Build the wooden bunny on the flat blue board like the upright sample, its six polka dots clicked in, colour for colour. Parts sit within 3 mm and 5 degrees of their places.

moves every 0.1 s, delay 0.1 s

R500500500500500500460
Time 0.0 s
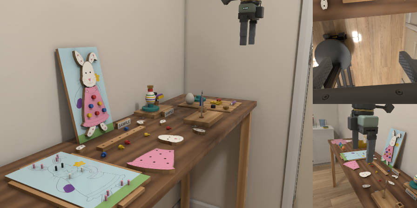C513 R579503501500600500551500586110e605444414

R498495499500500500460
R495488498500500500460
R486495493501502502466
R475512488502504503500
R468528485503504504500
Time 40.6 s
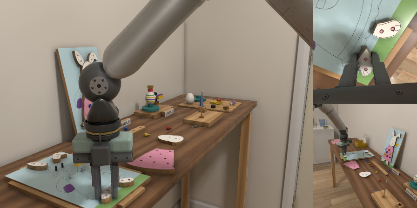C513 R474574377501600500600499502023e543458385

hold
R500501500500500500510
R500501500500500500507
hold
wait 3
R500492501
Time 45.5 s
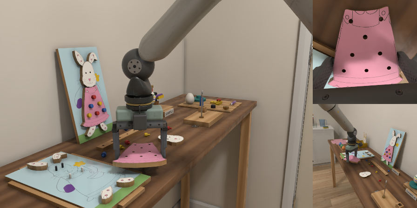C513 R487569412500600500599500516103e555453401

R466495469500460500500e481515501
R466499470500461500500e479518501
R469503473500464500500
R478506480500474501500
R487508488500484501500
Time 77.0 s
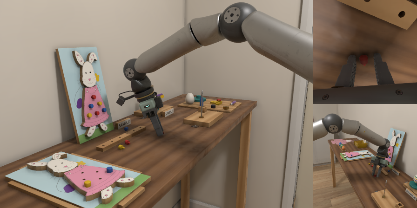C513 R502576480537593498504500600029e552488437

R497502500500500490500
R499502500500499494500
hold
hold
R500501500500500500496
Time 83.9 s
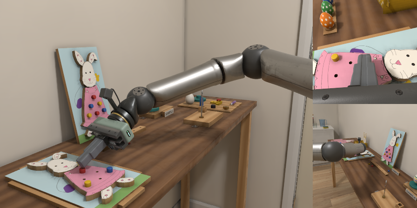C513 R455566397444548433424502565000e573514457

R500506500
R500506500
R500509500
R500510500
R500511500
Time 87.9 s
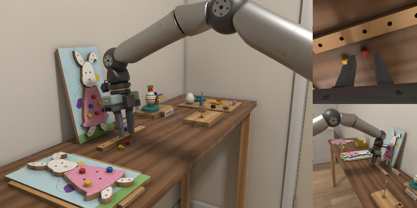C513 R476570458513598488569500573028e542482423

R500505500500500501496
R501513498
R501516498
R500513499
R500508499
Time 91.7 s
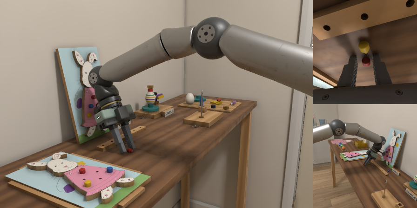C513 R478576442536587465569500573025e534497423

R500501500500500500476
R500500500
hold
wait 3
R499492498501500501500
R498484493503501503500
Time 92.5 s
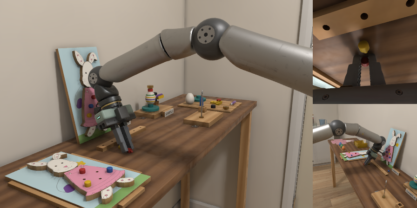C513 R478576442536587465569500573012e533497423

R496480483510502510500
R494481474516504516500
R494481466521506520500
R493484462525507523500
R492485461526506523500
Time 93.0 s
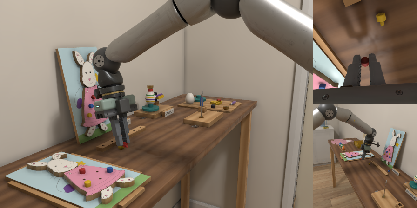C513 R476567431514598486573499568012e543469411

R493489464525506521500
R493492467524506520500e515473446
R494493469522505518500e509483451
R494495472520505515500e502492452
R494496473519505514500e498499452
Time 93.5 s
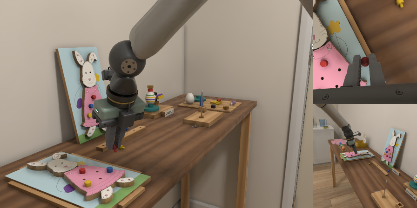C513 R472561411476591533581499559012e554449380

R494497473520505514500e493506447
R494499472522505515500e488513443
R493501471523505515500
R493504476519504512500e484524452
R495508484513503509500e487523464
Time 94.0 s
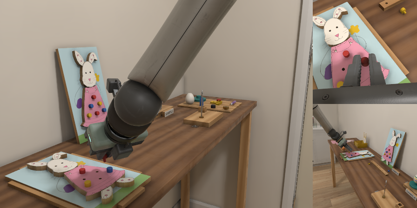C513 R469560396460562567586499552012e549453351

R498506492507501505500e492514481
hold
hold
hold
R500509501500501500500
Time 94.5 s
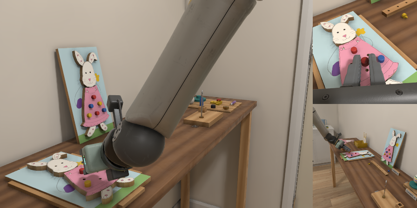C513 R467562391457550575587500550012e545459341

R500516501
R500514500
R501508500
R500507500
R500509500
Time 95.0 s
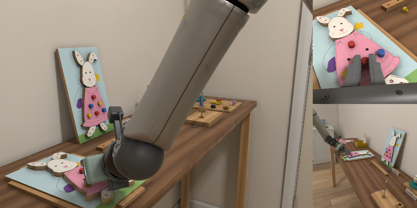C513 R467568392457549576587500549012e542463340

R500511500500500500500
R500512500
R500509500
hold
hold
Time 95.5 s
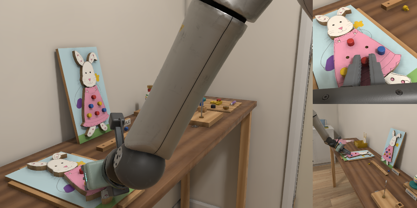C513 R467570392457547577587501549012e540465338

R500505500
R500502500498499498510
R500502500498499499508
hold
R500502500
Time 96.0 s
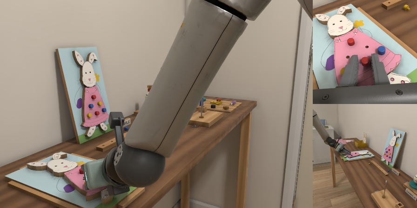C513 R467569392456548576587501549020e541465339

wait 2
R500494500
R500487503499502499500
R501486514497507498500
R502491526494514497513
R503494540490522497500
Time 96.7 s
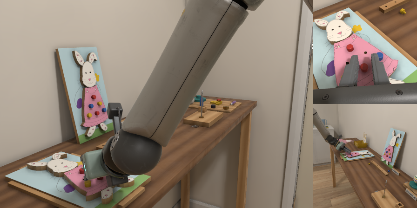C513 R468565394461551577589500545020e542462342

R504497549487528496500
R505500554485531497500
R505502555485532499500
R505503554485532501500
R505505552485531503500
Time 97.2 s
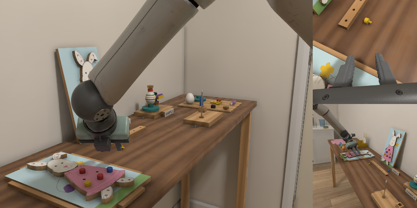C513 R470564421504570571600500494033e535464364

R504507548486529504500
R503509542488525505500
R503510531492518504500
R502509518496511503500
R500506507
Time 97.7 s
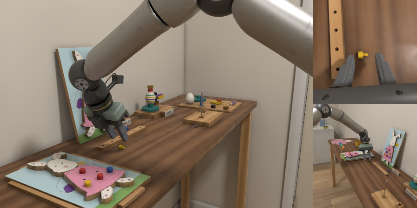C513 R473568446528586543584500446033e529475388

R500502503500501500500
hold
hold
R502508501500499500496
R503516503
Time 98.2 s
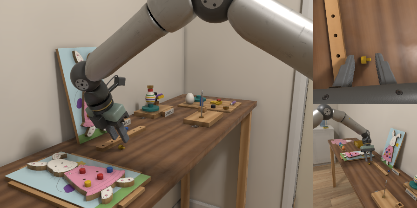C513 R473569448529587541582500442033e528477390

R502516503
R500511501
R500506500
R500503500
hold
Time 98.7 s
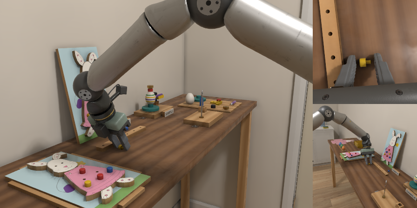C513 R473576449529587541582500443029e527479391

hold
R500500500500500500471
hold
hold
hold
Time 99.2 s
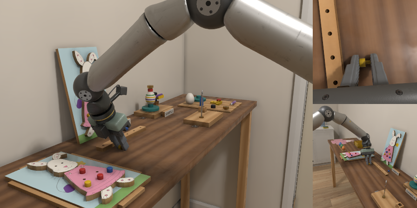C513 R473576449529587541582500443018e527479391

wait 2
R501495498500494500500
R502492495500486500500e512481497
R503494492500476500500
R505498491500467500500
R505500488500462500500
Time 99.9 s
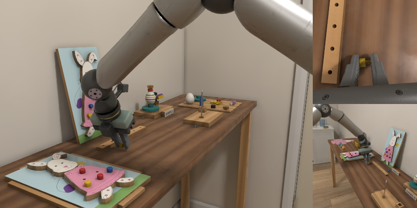C513 R474574446516587547595500468018e531472389

R505502489500464500500
R503505492500475500500
R502506495499486500500
R501505498499493500500
hold
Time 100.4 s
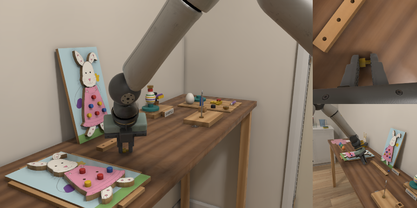C513 R476576442492587549599500517018e539462386

hold
hold
R500500500500501500515
hold
hold
hold
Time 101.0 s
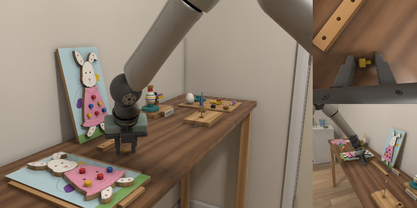C513 R476576441492587549599500517033e540461386

hold
hold
R500492501
R500485500500504500500
R499486500499520500500
R496492499498535500495
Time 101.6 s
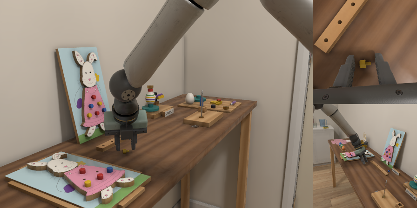C513 R477573442493587549599500514033e541460386

R496496498497541500500e481522505
R497497498497543501500e481525508
R498497499498543501500
R497498498498543501500
R497498498498543502500
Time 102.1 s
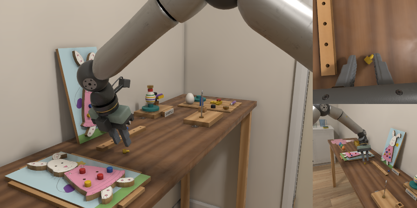C513 R475570441526589537581500441028e531472389

R498499499498542502500
R498500499499536502500
R498502499499528502500
R499501499500516501500
R500500500500505500500
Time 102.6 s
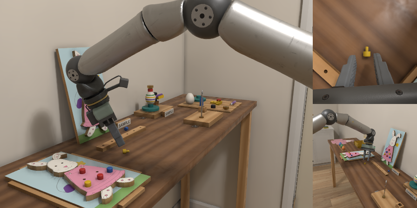C513 R473570440540591509522500402028e525485396

hold
hold
R503509500500500500496
R505517499500501500500
R503516499
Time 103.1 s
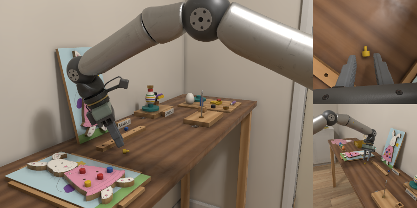C513 R474571440540591507517500401024e525486396

R501511500
R500506500
R500503500
hold
R500500500500500500476
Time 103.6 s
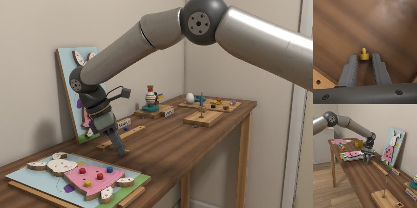C513 R474577440540591507516500401024e524487396

hold
hold
hold
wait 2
R500492498500498502500e506488501
R499483494499495506500
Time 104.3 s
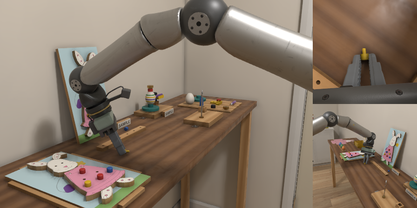C513 R474576439540591507517500401012e524487396

R496480485495487515500
R493481476492478524500
R494482473489474527500
R494486472485473527500
R493490473481473526500
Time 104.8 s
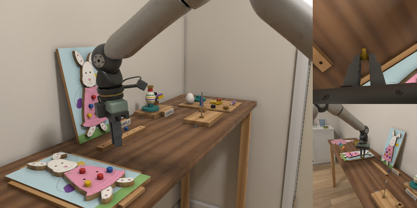C513 R472566428502600500551499414012e540464395

R493490473479473524500
R492492473476473521500
R492493473474472519500
R492494473471472517500
R493495473469472514500e496551552
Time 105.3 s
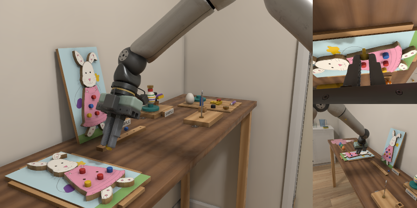C513 R468562413474584452588500452012e556462416

R492498474468473510500e484564544
R493501475469474507500e473570530
R495507481476479504500e473562516
R497511488484486501500
R499508494492493500500
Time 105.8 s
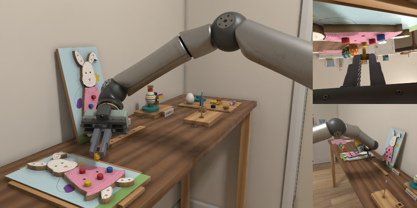C513 R464562400496545411600501496012e547493435

hold
hold
hold
R500505500499500498500
R501509499498500497500
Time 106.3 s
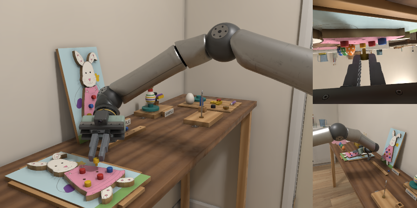C513 R464564399499541409600500499012e544499435

R500509499
R500507500
R500508501
R500509501
R500510500
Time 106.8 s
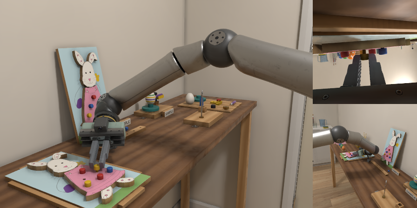C513 R464568399500539408600498499012e542503435

R500512500
R500512500
hold
hold
R500505500
R500502500502500499510
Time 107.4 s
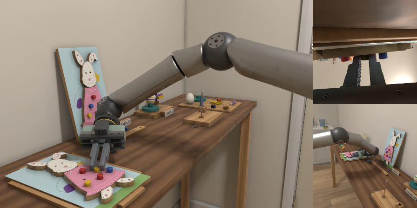C513 R464569399500538407600499500012e542505436

R500501500501500500508
R500502500501501500500
hold
hold
hold
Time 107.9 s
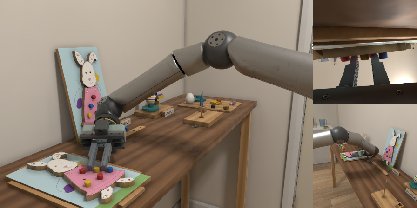C513 R464569399499539408600498499020e542504436

R500493501
R501486504503498500500
R502486516510494500500
R502491530518489501513
R503495544526484504500
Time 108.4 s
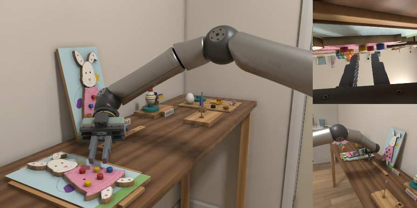C513 R465565402503545411600498503020e542500434

R504497553531480506500
R505498559530477508500
R504500562527475509500
R505501564522475509500
R505502564517474510500
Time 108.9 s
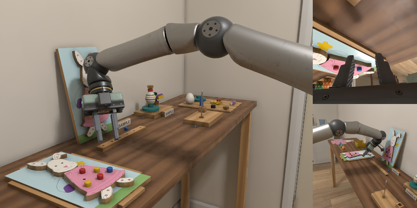C513 R467563432522584451592500540033e535496425

R505504564516474512500
R505505564517475515500
R505505565517475519500e529474517
R505506564517475522500e537471522
R505507561515476523500
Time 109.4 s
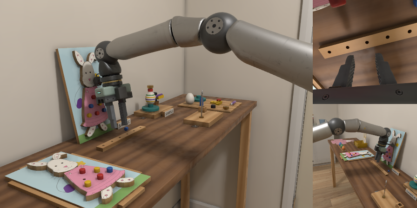C513 R470565467511599490563501578033e541492429

R504508555512478522500
R503509541508483517500
R502509526505489512500
R501506512502495506500
hold
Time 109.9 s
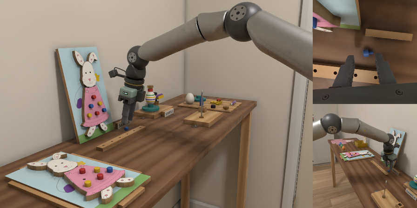C513 R472569492477597508532500595033e558487440

hold
hold
hold
R498509500500500500496
R497517500
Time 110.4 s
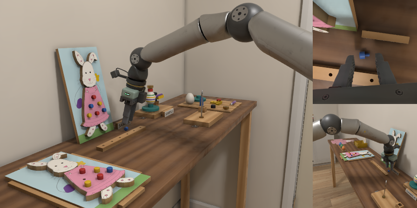C513 R472570493476597508531500595033e559487441

R498517500
R500511500
R500506500
R500503500
hold
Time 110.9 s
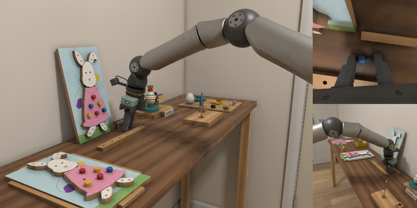C513 R472577493476597508531500595029e557490442

R500500500500500500471
hold
hold
hold
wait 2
R500492497
